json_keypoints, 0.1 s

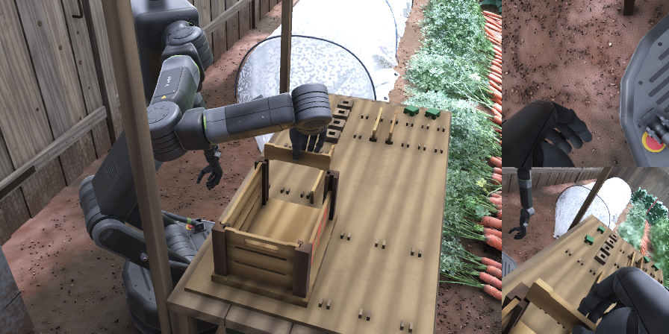R 145 -558 1056, -5 11 -99, 59 80 6, 4, tips 15 39 123, 21 58 125, 4 57 124, -12 55 121, -28 56 109. L 170 250 411, -65 5 -76, -76 8 65, 42, tips 15 -18 125, 21 -75 125, 4 -75 125, -12 -76 122, -27 -78 109. Base. Camera -329 -1367 1672, 33 75 -57, 91 -41 -1
{"right": {"points": [150.5, -571.3, 1174.9, 138.0, -567.3, 1055.0, 152.1, -548.2, 1056.6], "thumb": [15.4, 38.9, 123.0], "index": [20.6, 58.2, 124.9], "middle": [4.2, 57.1, 123.9], "ring": [-12.4, 54.5, 121.2], "little": [-27.9, 56.3, 108.8]}, "left": {"points": [247.5, 243.7, 502.7, 146.6, 252.5, 431.4, 193.4, 247.7, 391.4], "thumb": [15.1, -18.3, 124.5], "index": [21.0, -74.7, 125.2], "middle": [4.1, -75.3, 125.3], "ring": [-12.4, -75.9, 121.7], "little": [-27.3, -77.7, 109.0]}, "base": [0.0, 0.0, 0.000]}

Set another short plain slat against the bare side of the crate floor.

{"right": {"points": [150.8, -572.0, 1172.9, 139.5, -566.5, 1053.1, 151.3, -550.4, 1054.4], "thumb": [15.9, 48.1, 119.9], "index": [20.1, 51.1, 121.9], "middle": [4.3, 55.7, 123.4], "ring": [-12.1, 53.5, 121.0], "little": [-27.9, 56.9, 108.8]}, "left": {"points": [247.9, 243.7, 502.3, 146.9, 252.5, 431.2, 193.4, 247.8, 391.2], "thumb": [14.7, -18.3, 124.0], "index": [20.9, -74.9, 125.2], "middle": [4.1, -75.2, 125.4], "ring": [-12.4, -75.7, 121.7], "little": [-27.0, -77.3, 108.9]}, "base": [-0.2, 0.0, 0.000]}
